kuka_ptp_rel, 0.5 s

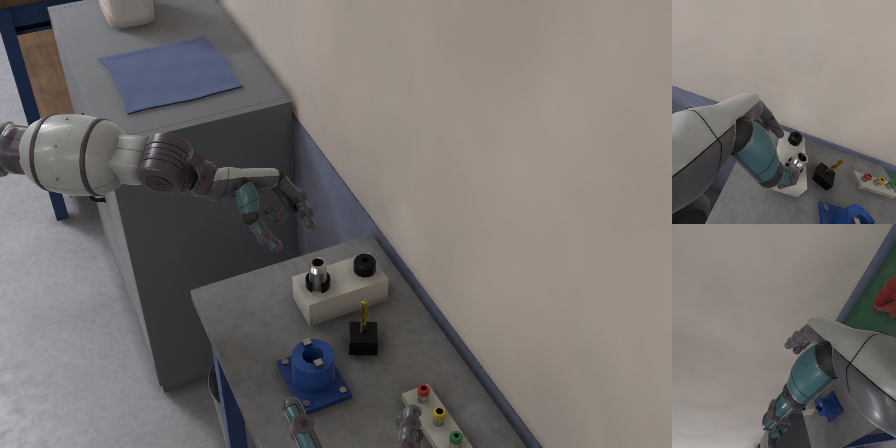R joints 73 60 -12 128 75 -41 123, 691 -182 361, 23 96 17, 92 -16 -36, 119, tips 21 -14 152, 30 130 154, 6 130 155. L joints 121 82 -82 114 70 -35 88, 782 368 152, 36 -69 -62, -88 -47 0, 40, tips 22 -16 153, 22 -98 154, 9 -54 93. Torso joints 290. Base. Camera 491 -685 1123, 25 71 -66, 94 -34 0

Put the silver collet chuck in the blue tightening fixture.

R: PTP_REL {A1 0.24, A2 -0.03, A3 -0.02, A4 -0.03, A5 0.04, A6 -0.13, A7 0.05}
L: PTP_REL {A1 3.76, A2 -0.91, A3 -5.03, A4 -0.08, A5 -2.10, A6 0.99, A7 2.40}
L: GRIP(27.9)
L: SET_thumb({thumb_x 0.1, thumb_y -5.4, thumb_z -0.5})
L: SET_index({index_x 0.5, index_y 3.4, index_z -0.5})
L: SET_middle({middle_x 0.0, middle_y 0.0, middle_z -1.5})
SET_torso({t1 -1.3})
